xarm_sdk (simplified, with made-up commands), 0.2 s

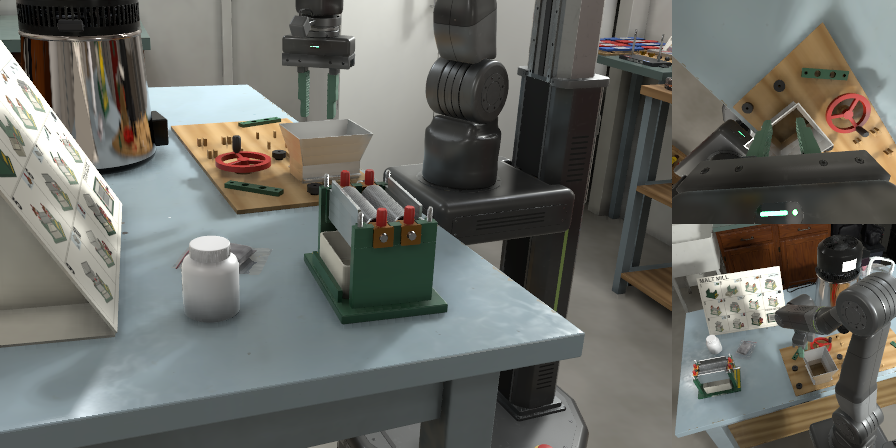R 386 72 971, 0 1 -100, 82 -57 -1, 34. Base. Camera 823 1241 1256, -35 -86 -36, -93 37 3
arm.set_servo_cartesian([386.4, 71.7, 971.2, -179.6, -0.4, 55.0])
arm.set_gripper_position(263)
base.move(0.0, 0.0, 0.0)

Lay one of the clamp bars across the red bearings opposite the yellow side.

arm.set_servo_cartesian([383.0, 16.0, 966.8, -180.0, 0.0, 50.0])
base.move(0.1, 0.0, 0.0)
